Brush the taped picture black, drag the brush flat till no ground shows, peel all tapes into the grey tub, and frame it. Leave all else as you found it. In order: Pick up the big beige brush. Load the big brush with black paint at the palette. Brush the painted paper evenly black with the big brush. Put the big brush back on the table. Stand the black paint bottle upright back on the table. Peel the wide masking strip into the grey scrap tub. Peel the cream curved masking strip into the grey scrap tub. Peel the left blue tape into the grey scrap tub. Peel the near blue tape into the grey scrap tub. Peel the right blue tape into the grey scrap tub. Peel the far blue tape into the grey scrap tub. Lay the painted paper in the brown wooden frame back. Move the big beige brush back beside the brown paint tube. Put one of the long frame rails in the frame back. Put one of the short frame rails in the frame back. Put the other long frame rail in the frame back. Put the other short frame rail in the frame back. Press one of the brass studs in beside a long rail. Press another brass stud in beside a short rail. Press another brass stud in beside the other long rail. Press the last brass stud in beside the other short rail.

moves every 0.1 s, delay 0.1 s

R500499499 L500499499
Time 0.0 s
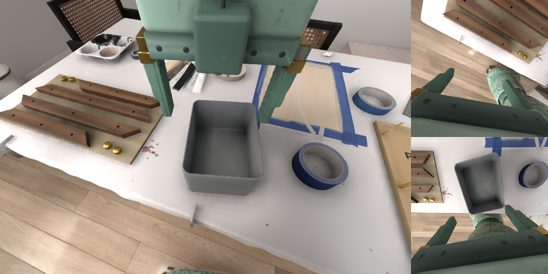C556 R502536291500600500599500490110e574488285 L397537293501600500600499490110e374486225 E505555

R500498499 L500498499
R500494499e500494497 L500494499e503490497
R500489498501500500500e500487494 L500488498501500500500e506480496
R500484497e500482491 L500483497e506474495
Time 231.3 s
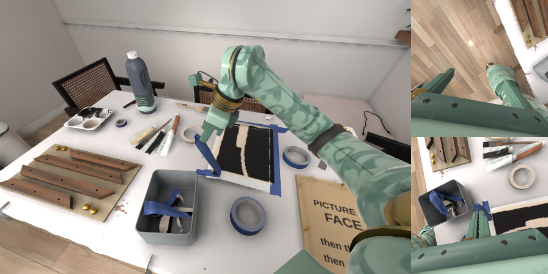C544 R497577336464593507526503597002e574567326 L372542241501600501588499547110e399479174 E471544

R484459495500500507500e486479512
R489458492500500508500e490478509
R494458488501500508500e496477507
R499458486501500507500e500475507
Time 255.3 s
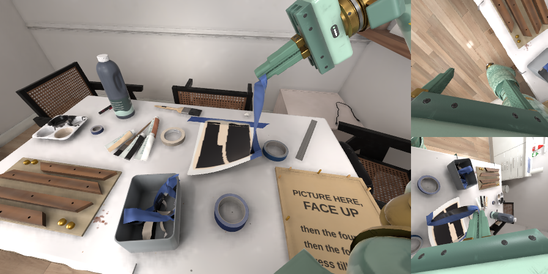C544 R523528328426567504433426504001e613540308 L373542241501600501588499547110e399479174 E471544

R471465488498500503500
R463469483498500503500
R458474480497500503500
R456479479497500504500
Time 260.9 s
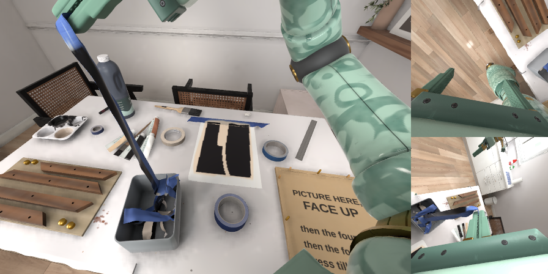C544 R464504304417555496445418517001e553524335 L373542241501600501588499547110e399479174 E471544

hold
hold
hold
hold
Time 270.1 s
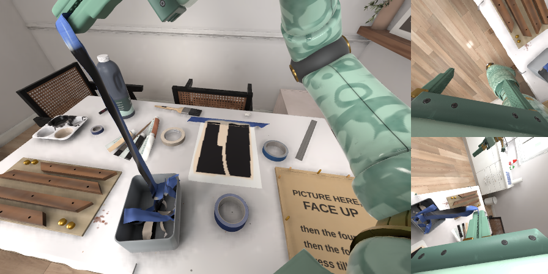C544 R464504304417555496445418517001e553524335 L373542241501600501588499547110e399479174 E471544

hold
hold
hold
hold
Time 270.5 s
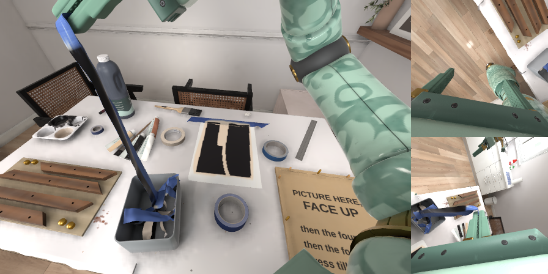C544 R464504304417555496445418517001e553524335 L373542241501600501588499547110e399479174 E471544

hold
hold
hold
hold
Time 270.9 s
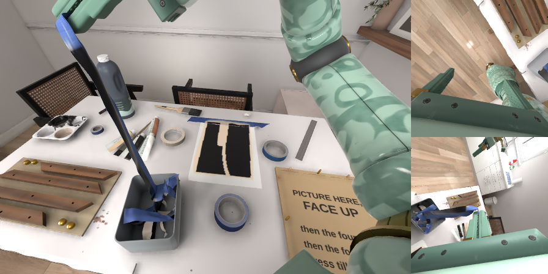C544 R464504304417555496445418517001e553524335 L373542241501600501588499547110e399479174 E471544

hold
hold
hold
hold
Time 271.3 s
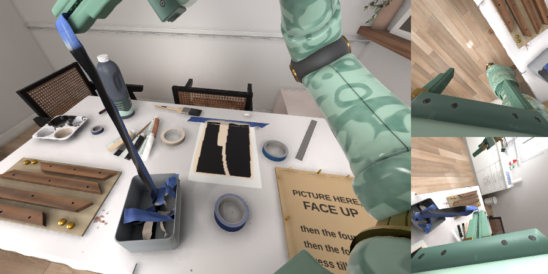C544 R464504304417555496445418517001e553524335 L373542241501600501588499547110e399479174 E471544

hold
hold
hold
hold
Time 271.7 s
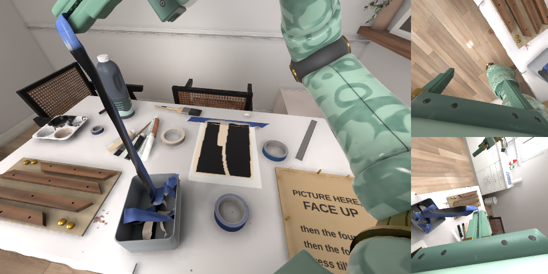C544 R464504304417555496445418517001e553524335 L373542241501600501588499547110e399479174 E471544

hold
hold
hold
hold
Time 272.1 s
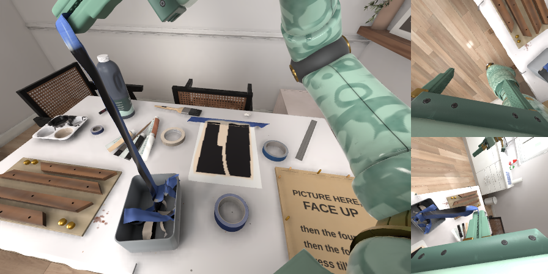C544 R464504304417555496445418517001e553524335 L373542241501600501588499547110e399479174 E471544

hold
hold
hold
hold
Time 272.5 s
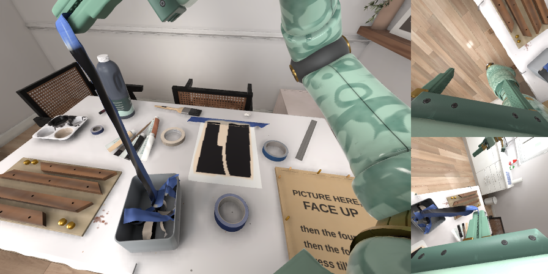C544 R464504304417555496445418517001e553524335 L373542241501600501588499547110e399479174 E471544

hold
hold
hold
hold
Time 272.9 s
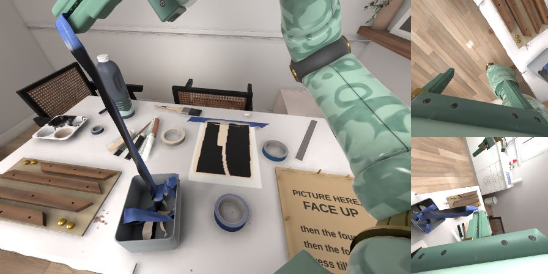C544 R464504304417555496445418517001e553524335 L373542241501600501588499547110e399479174 E471544

hold
hold
hold
hold
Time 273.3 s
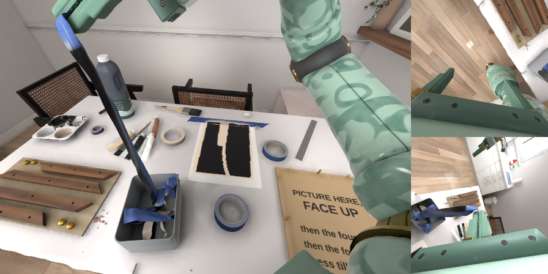C544 R464504304417555496445418517001e553524335 L373542241501600501588499547110e399479174 E471544

R492506511
R483512522
R479516527
R481518525500500499500
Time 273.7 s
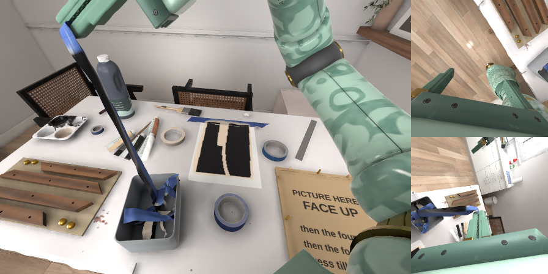C544 R460507308417555496445418516001e551527335 L372542241501600501588499547110e399479174 E471544

R486526517500501497500
R492535510501501495500e496522500
R497540506501500494500
R500543502501500493500
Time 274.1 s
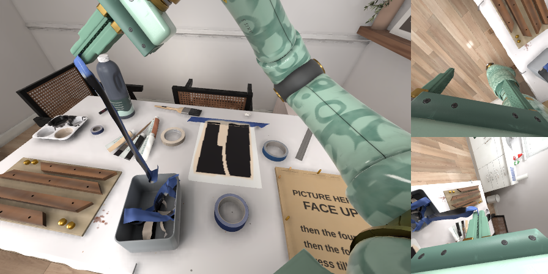C544 R454521317420560496440422516001e548539336 L373542241501600501588499547110e399479174 E471544

R501544500501501492500
R502544500502501491500
R503546499502500489500
R503548499501500486500e499512499
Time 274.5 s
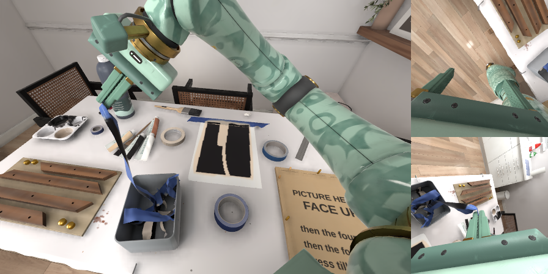C544 R454539317427569498432428515001e549544335 L373542241501600501588499547110e399479174 E471544

R504549499502500484500e494509498
R505549498502500483500e493506499
R506548497502499482500e492504499
R507548497502498482500e489504498
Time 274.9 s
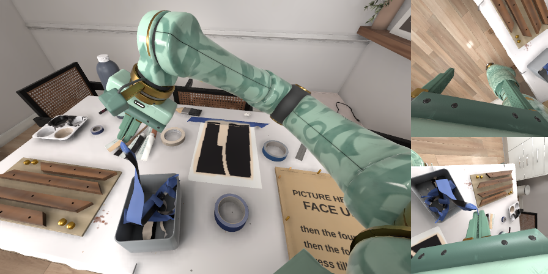C544 R456561317445583499417446513001e547548334 L373542241501600501588499547110e399479174 E471544

R507545496502498482500e487504498
R506544496501497482500
R506543496501496483500
R506543495501496483500
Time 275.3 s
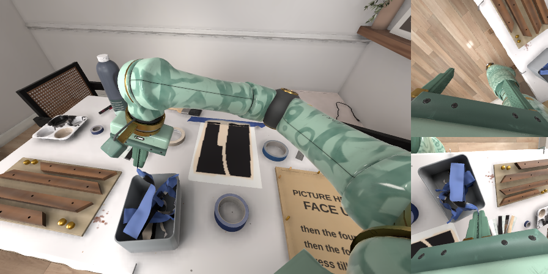C544 R459581315470595500405470509001e542551333 L373542241501600501588499547110e399479174 E471544

R505542496501496485500
R504540497501497488500
R503539498501497490500
R502536498500497492500
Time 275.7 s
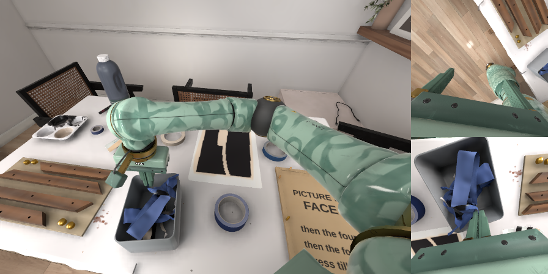C544 R461600314492600500400492503001e535555331 L373542241501600501588499547110e399479174 E471544

R501521498500498496500
hold
hold
hold
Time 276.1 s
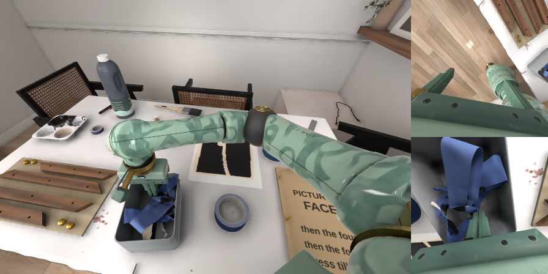C544 R462611313500600500400500500001e532559329 L373542241501600501588499547110e399479174 E471544

hold
hold
hold
hold
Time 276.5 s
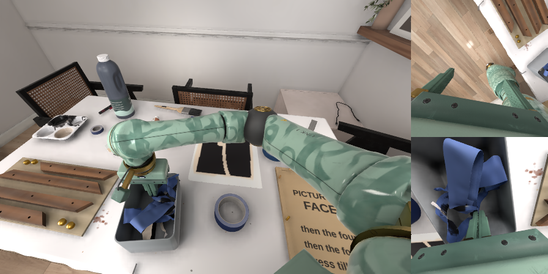C544 R462610313500600500400500500001e532559329 L373542241501600501588499547110e399479174 E471544

hold
hold
hold
hold
